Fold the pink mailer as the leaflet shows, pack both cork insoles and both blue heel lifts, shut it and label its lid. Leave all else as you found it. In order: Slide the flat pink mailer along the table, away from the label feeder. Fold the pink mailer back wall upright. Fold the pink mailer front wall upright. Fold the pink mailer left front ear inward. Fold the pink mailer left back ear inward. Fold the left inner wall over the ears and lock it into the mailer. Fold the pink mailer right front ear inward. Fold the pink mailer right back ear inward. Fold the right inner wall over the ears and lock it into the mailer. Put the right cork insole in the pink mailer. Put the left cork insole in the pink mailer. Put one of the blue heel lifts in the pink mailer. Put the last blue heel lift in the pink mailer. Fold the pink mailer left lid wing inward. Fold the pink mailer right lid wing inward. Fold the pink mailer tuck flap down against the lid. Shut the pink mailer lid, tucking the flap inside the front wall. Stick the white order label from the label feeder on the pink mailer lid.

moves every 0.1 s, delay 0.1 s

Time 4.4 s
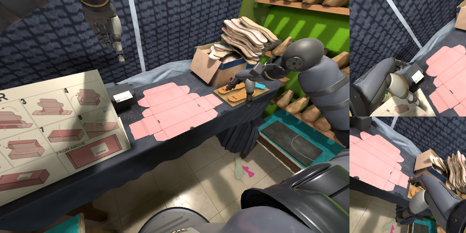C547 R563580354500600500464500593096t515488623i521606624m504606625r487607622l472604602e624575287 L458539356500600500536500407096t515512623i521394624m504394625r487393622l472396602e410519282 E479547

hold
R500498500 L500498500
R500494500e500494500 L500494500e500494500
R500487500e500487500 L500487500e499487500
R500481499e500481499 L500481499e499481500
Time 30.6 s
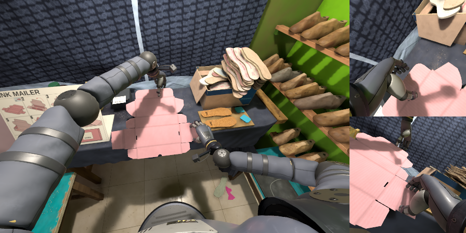C550 R526649349472581552483442580056t515511625i521582625m504583625r488583622l473585609e615598277 L482615398498599489478489403070t515496624i521411625m504411625r488410622l472408608e439560310 E490550

hold
L500501501500501500500
hold
L500502500
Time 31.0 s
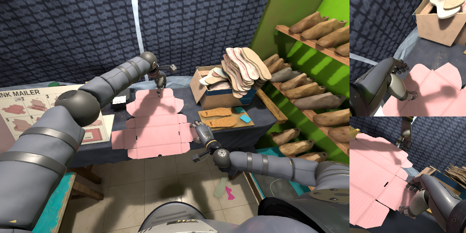C550 R526649349472581552483442580056t515511624i521582625m504583625r488583622l473585609e615598277 L482615398498599490477489403070t515496624i521411625m504411625r488410622l472408608e439560310 E490550

L500504497
L500505493
Rt499501501 L501506489
L502506487
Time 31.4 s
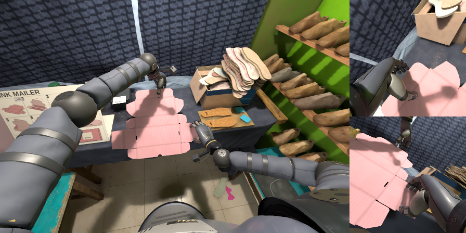C550 R526649349472581552483442580056t515511624i521582625m504583625r488583622l473585609e615598277 L483616396498599490477490403070t515496624i521411625m504411625r488410622l472408608e434561309 E490550

L502506486
R500505504499501500500 L501504488
R500506505497501500500m499500500 L501503490
R500507506494500499500 L502501492e493497499
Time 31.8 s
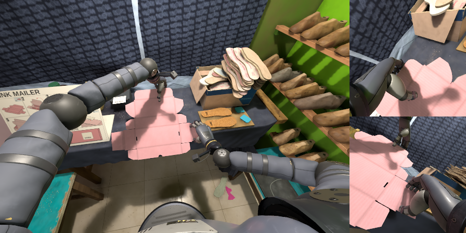C550 R526649349472581552483443580056t514511625i521582625m504582625r488583622l473585609e615598278 L483618390498599490477490403070t515496624i521410625m504411625r488410622l472408608e428562308 E490550

R501508507491500499500t501502500 L502501493e494497499
R501509508489501499500t502502500 L502500495e494498498
R501510508488501498500 L501501495e494498499
R501511509487500498500t503502500 L501500495i500502501
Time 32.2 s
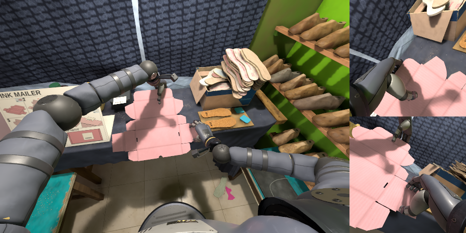C549 R526650350474587541482454587057t513511624i521582625m504582625r488583621l473585609e615595282 L484618387498599490477490403071t515496624i521409625m504411625r488410622l472408608e426562308 E490550

R501512508486501498500 L501499495i500503501
R501513508485501498500m499500501 L502498495
R502514507485501498500t504503500 L502498495
R502515506485501498500 L502497494i501503500
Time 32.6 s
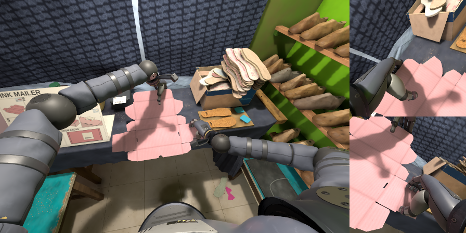C549 R526650351476593526481469593057t513510624i521582625m504582624r488582621l473585609e615592287 L484617384498599490477490403071t515496624i520410626m504411625r488410622l472408608e424561308 E490550

R502516505484501498500t505504500m499501502 L501496492
R502516504484501498500r499501501 L502495490
R502516503487501499500 L502495488
R502516502491501499500 L502491480500502500500
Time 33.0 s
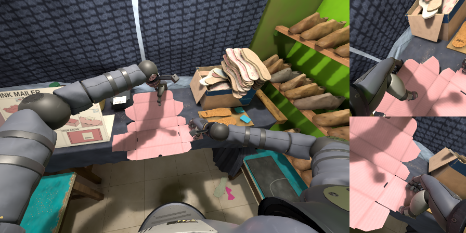C549 R526650352479598505480491598057t514510624i521582625m504582625r488582622l473585609e613587294 L485614379498599490477490403070t515496624i521412626m504411625r488410622l472408608e419559307 E490550

Rt505505501m498502502 L503484466500506500500
L503479459497508501500
Rt506506501r499503500 L503479460492509502500i501500500e487484496
Rt506506501e498502500 L504484466490510503500i500501500e493484498
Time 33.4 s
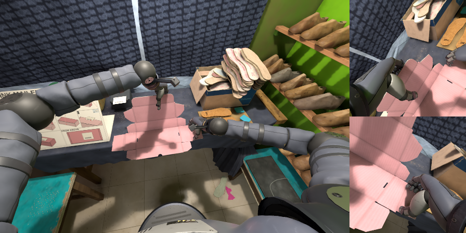C549 R526650353479598501480495598057t514510624i521582625m504581625r488582622l473585609e612586295 L486608366497599489471489405070t515496624i521411625m504411625r488410622l472408608e412557304 E490550

Rt506506501m498503501 L503490471490510502500i500501500
Rt506507500 L502494477491508501500
Rt506507500 L501497483493506500500
Rt507507500m498504501r500499500 L501499491495504500500
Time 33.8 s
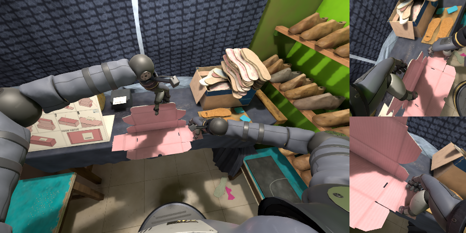C549 R526651352479598500480495598057t514510625i521582625m504581625r487584622l473585609e612586295 L486603352491597477459476412071t515496624i521410625m504411625r488410622l472408608e409553303 E490550

L501501498
Rt507507500m498503502 L501502502499500500500
Rr500498500 Li500502500
hold
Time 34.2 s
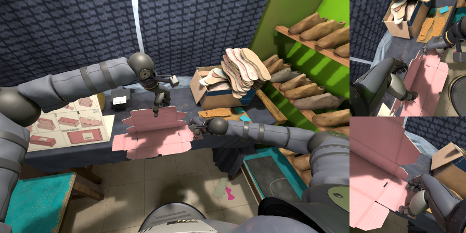C549 R526651352479598500480495598057t515510624i521582625m504583625r487584622l473585609e612585295 L487602348490596474456473414071t515496624i521410625m504411625r488410622l472408608e409552303 E490550

Rt506508500
Li500502500
L500502504
L500503505i500503500
hold
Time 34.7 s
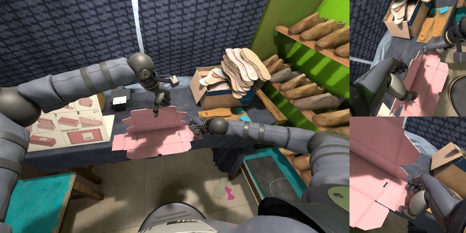C549 R526651353479598500480496598057t515511624i521582625m504583625r487583622l473585609e612586295 L486602349491596474456473414070t515496624i521410625m504411625r488410622l472408608e409553303 E490550

Rm499502501
Rt506508500 Li500502501
Rm499501501
Rt505508500 L498502503499504499500
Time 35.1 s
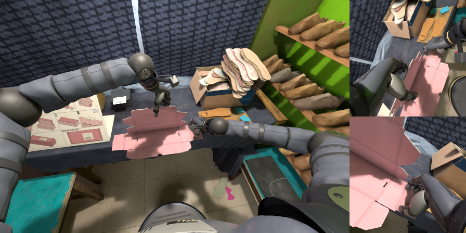C549 R526651352479598500480496598057t515511624i521582625m504583625r487583622l473585609e612585295 L487602349491596474456473414070t515496624i521411626m504411625r488410622l472408608e409553303 E490550

L496502504499510498500i500501500
Rt505509500 L494502506498518498500
L493502509496527497500
L493502511495533495500
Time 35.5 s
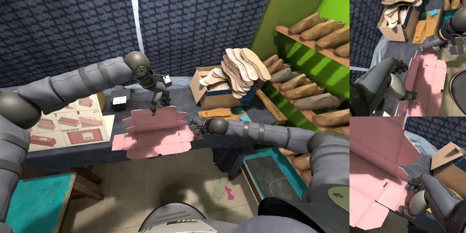C549 R526651353479598500480496598056t517512624i521582625m504583625r487583622l473585609e612585295 L484602351487596474435472429070t515496624i521411626m504411625r488410622l472408608e408555303 E490550

Rm499500502 L493502511494535495500
Rt502506500 L494503511493532495500
Rt501505500r500501500 L497503510491526496500
R501515498498501500500t500504500 L500508508491518495500
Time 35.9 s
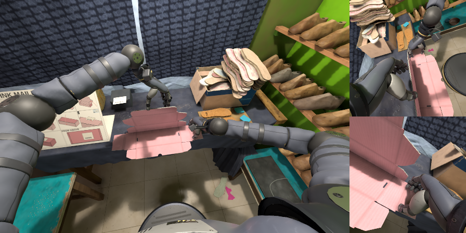C549 R526651353479598501480495598054t518514624i521582625m504582625r487582621l473585609e612586295 L482603354482594471409473469070t515496624i521411626m504411625r488410622l472408608e416559305 E490550

Rm500501501 L502517506490510493500
Rt499503500 L504528505490505491500
L506536504491502490500e516520502
R501515499t498502500 L507541503495501490500i501499499
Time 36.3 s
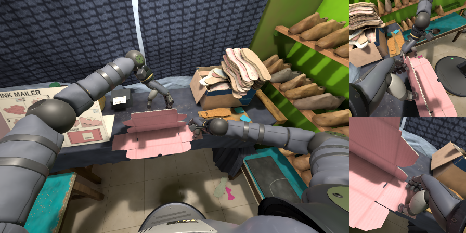C549 R526651352479598500481495598054t518514624i521582625m504583625r487583621l473585609e613586295 L484613355490591460403482481069t515496624i521412626m504411625r488410622l472408608e423566307 E490550

Rt497501500 L507541503500501492500
L507541502504501494500
Rt496501500 L507539501506500496500i500498500
Rt496500500 L507535500508500498500
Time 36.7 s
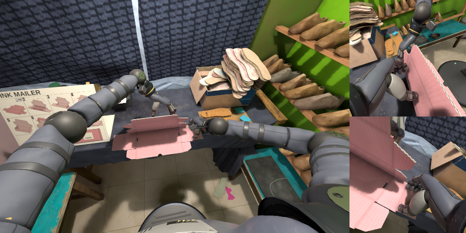C549 R526651353479598500481495598054t518513624i521582625m504582625r487583621l473585609e612586295 L487627355499592462402491482070t515496624i521412625m504411625r488410622l472408608e425574305 E490550

Rt495500500 L506529500510501500500
Rm500501502r501500500 L505525499512501502500
Rt495500500 L504522498513501503500i501500501
Rt494499500 L503519496513501504500e484504493
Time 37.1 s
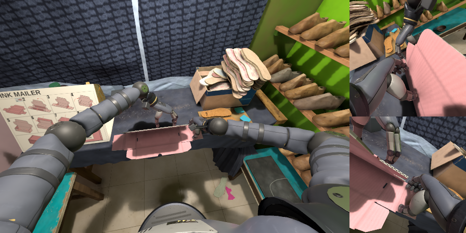C549 R526651353478598501481495598054t517513624i521582625m504582625r488583621l473585609e612586295 L490640355498598479402494482070t515496624i521410625m504411625r488410622l472408608e421582301 E490550

L502517494512501503500
Rt494499500m501501502r499500500 L501517492511501503500
Rt493498500 L501517488510501503500
L501518486507501504500
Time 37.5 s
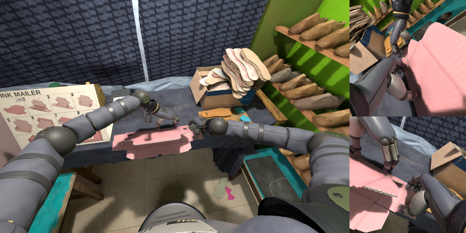C549 R526651353478598501482495598054t517513624i521582625m504582625r487583621l473585609e612586295 L490643353496600497402496481071t515496624i517410625m504411625r488410622l472408608e414584298 E490550

Rt492498500m501502502 L501518486504502504500i503501500
L501519488501502504500i505501501
Li507502501
Rt493497500
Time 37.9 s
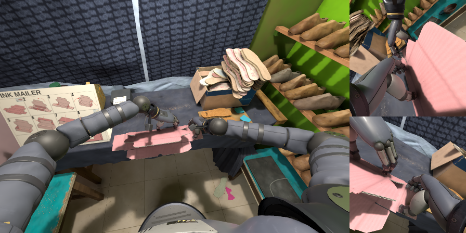C549 R526651353478598501482495598055t516513624i521582625m504582626r487583621l473585609e612586295 L491644352496600505402497480071t512496624i515409625m503411625r488410622l472408608e411584296 E490550

Rt493497500m500502501 Lt504499500i509503501
Lt505499500
Rt493496500 Li510503501
hold
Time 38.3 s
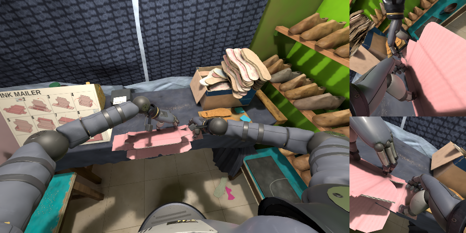C549 R526651353478598500481496598055t515513624i521582625m504582626r487583621l473585609e612586295 L491644352496600505402497479071t513496624i516409624m504410625r488410622l472408608e410584296 E490550

Lt505499501i511504502
Rt493495500
Li511505502
Lt500499500i510505501
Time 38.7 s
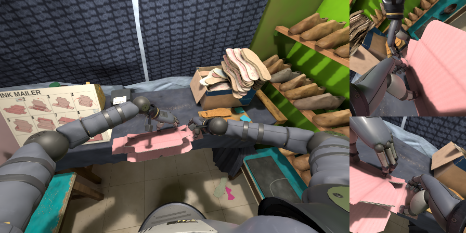C549 R525651353478598500481496598055t513513624i521582625m505583626r487583621l473585609e612586296 L491644352497600504402498479070t518496625i519410625m504411625r488410622l472408608e410584296 E490550

Rm499501500 L500515493497503505500t498500500i511505501
Rt495494500 Lt497500500i511506501
Rt496494500
Rm498501500 L500514495i507504500
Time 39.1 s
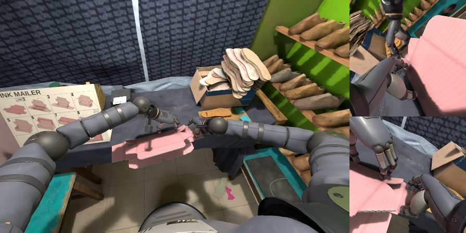C549 R525651353478598499481496598055t511512624i521582625m505583625r487583621l473585609e612586296 L491645351497600504402498480069t515495625i525413626m504411625r488410622l472408608e410585296 E490550

Rt500494500m498501501 Li505502500
Li504501500
Rt501494500 Li503501500
Rt502494500 Li503500500
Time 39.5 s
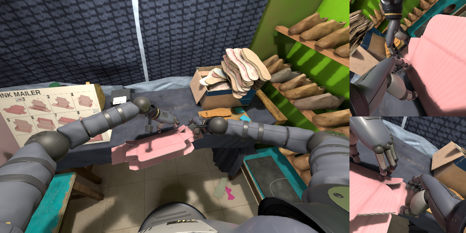C549 R525651353478598499481496598056t512512624i521582625m504583625r487583621l473585609e612586296 L491645351496600504402497480069t515496625i525413625m504411625r488410622l472408608e411585296 E490550

Rm499500501 Li502500501
Rt503494501 Li502500501
Li503499501
Rt503494501 Li503499501
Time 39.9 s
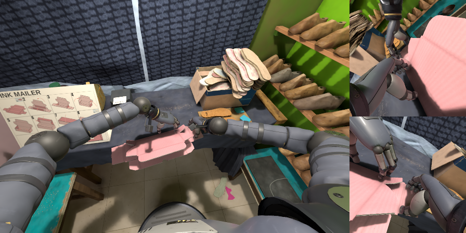C549 R526651353479598500480496598056t512512624i521582625m504583625r487583621l473585609e612586296 L491645351496600503402497481069t515496625i524413626m504411625r488410622l472408608e411585296 E490550

Rt504494500 Li502498500
hold
Rt504494500 Li501497500
Rt505494501
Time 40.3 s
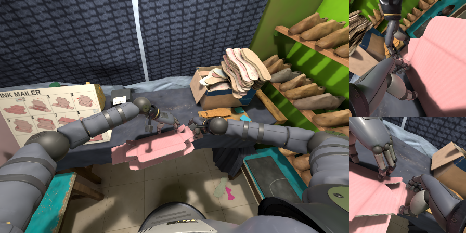C549 R526651353479598500480496598056t513511624i521582625m504583625r487583621l473585609e612586296 L491645350496600503402497481069t515496625i523412625m504411625r488410622l472408608e411585296 E490550

Li500497501
Rt505494501
hold
Rt506494500 Li502498500
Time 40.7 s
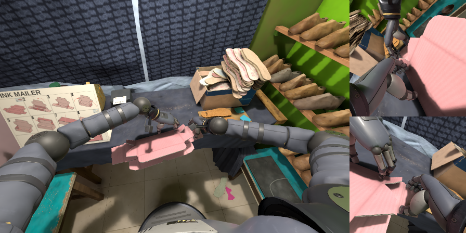C549 R526651353479598500480496598056t513511624i521582625m504582625r487583621l473585609e612585296 L491645350496600503402496481070t515496625i520410626m504411625r488410622l472408608e411585296 E490550

hold
hold
Rt505495500 Li504500500
Rt504497501
Li505500500
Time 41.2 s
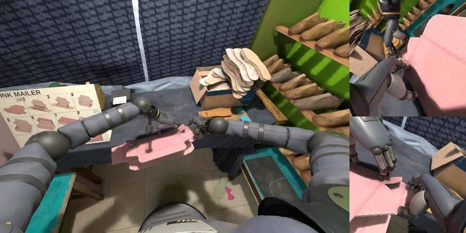C549 R526651353479598500480496598059t516509624i521582625m504582625r487583621l473585609e612586295 L491646350495600503402496481071t515496625i519409625m504411625r488410622l472408608e411585296 E490550

Rt504498501 Li505501501
Rt501501500i500498500m499499500
Rt500507500i500496500m500498500 Li505501501
Rt500513499i500493500m500496500 Li505501501
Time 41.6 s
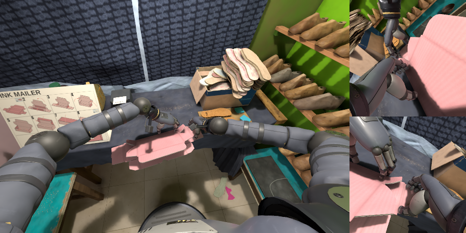C549 R526651353479598500480496598058t516509624i521582625m504583625r487583621l473585609e612585295 L491646350495600503402496481070t515496625i520410625m504411625r488410622l472408608e411585296 E490550

Rt500514499 Li505502500
Rt500511499i500498500m500496500
Rt500509500i500502500m500496500 Li506502500
Rt500507500i500503500m500497500
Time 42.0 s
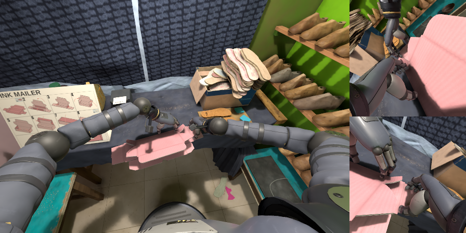C549 R526651353479598500481496598054t516511624i521576625m504584625r487584621l473585609e612586295 L491646351495600503402496481070t515496625i520410625m504411625r488410622l472408608e411585296 E490550

Rt500505500i500503500 Li506503501
Rt500504500i500503500
hold
Rt500503500m499498500
Li505504501
Ri500501500
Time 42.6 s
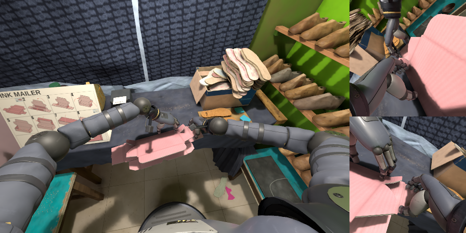C549 R526651353479598500481496598058t515510624i521581625m504583625r487583621l473585609e612586295 L491646351495600504402496480070t515496625i521410625m504411625r488410622l472408608e411585296 E490550

Rt500503500
hold
Li505504501
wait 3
Li505504500
hold
Li505505500
hold
Li504505501
L499509496
hold
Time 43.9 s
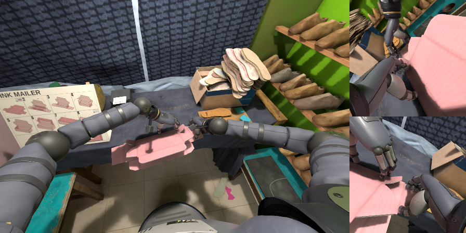C549 R526651353479598500481496598058t515510624i521581625m504583625r487583621l473585609e612586295 L491646351495600504402496480070t515496625i521410625m504411625r488410622l472408608e411585296 E490550

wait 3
L499508497497501503500
L499506499496501503500
L498503501495500502500i504506500
L498500503494499501500
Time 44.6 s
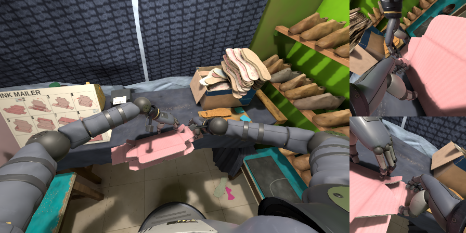C549 R526651353479598500481496598058t515510624i521581625m504583625r487583621l473585609e612586295 L491646351495600501402495480070t515496625i522410626m504411625r488410622l472408608e412585296 E490550

L498496504493499501500
L498493505493499501500
L499491505491500500500
L499490505489500498500i501500500
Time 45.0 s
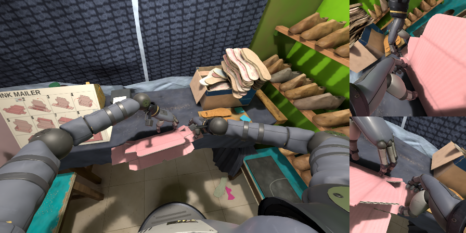C550 R526651353479598500481496598058t515510624i521581625m504583625r487583621l473585609e612586295 L490643352495600491403493478068t515496625i524415625m504411625r488410622l472408608e414583298 E490550

L498489506487499497500i499498500
L497488505487499498500i499497500
L497485504489500498500i498496500
L496482504492500498500
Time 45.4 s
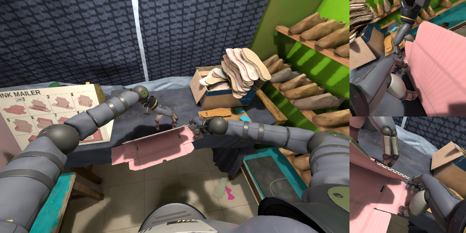C550 R526651353479598500481496598058t515510624i521581625m504583624r487583621l473585609e612586295 L489638352499597475403493478068t515496625i524414625m504411625r488410622l472408608e418582300 E490550

L494477506496499500500i498497500e498485505
L493470507498499502500
L491463508500498504500
L490458510500497505500
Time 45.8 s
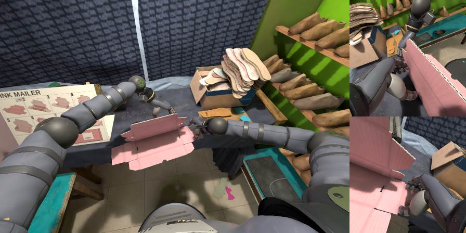C550 R526651353479598500481496598058t515510624i521581625m504583624r487583621l473585609e612586295 L486626354499595468403491478070t515496625i521411625m504411625r488410622l472408608e418574303 E490550

L489457511500496504500
L490459511501495503500
L490461510505491503500e485473500
L491463509508486504500e478473495
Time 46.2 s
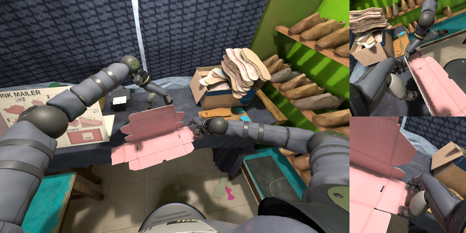C550 R526651353479598500481496598058t515510624i521581625m504583624r487583621l473585609e612586295 L482607358496595470405487470070t515496625i521411625m504411625r488410622l472408608e413563304 E490550

L493469506508485504500
L496478504507487503500
L499489503504492502500
hold
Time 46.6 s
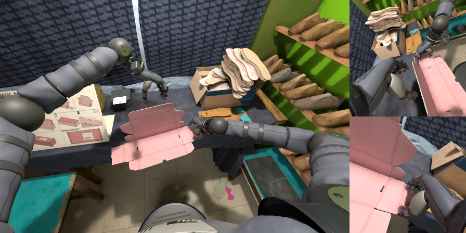C549 R526651353479598500481496598058t515510624i521581625m504583624r487583621l473585609e612586295 L479595360496598480413487452070t515496625i521411625m504411625r488410622l472408608e407556302 E490550

hold
hold
L496498495502495499500t500501500i500499500m500499500r500499500l500499500
L491495488504490498500
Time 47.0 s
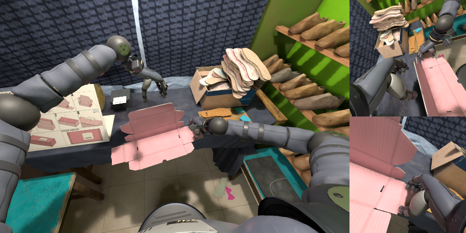C550 R526651352479598500481496598058t515510624i521581625m504583624r487583621l473585609e612586295 L479594360496598481415487449070t515496625i521411625m504411625r488410622l472408608e407556302 E490550

L485492479507485498500
L482493471509481498500
L480498463510479497500
L479505458510479498500
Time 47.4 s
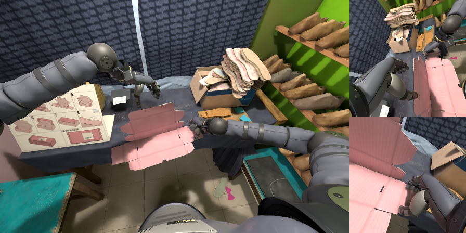C550 R526651353479598500481496598058t515510624i521581625m504583624r487583621l473585609e612586295 L471591347503600496433499426071t515496625i521410625m504410625r488409622l472407608e387555288 E490550

L477513456510479498500
L477519459509480498500
L476526467507483498500
L476532475505485497500
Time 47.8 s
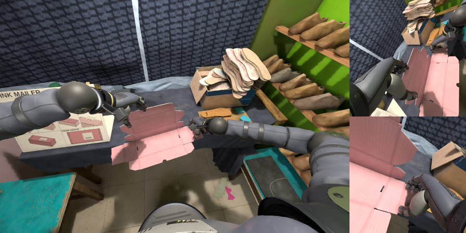C549 R526651353479598500481496598058t515510624i521581625m504583624r487583621l473585609e612586295 L461598330505599511457513411071t515496625i521410625m504410625r488409622l472407608e374559271 E490550

L476541479504487498500
L476548481505488498500e487519463
L477552484505489499500e491520466
L478553486504489499500
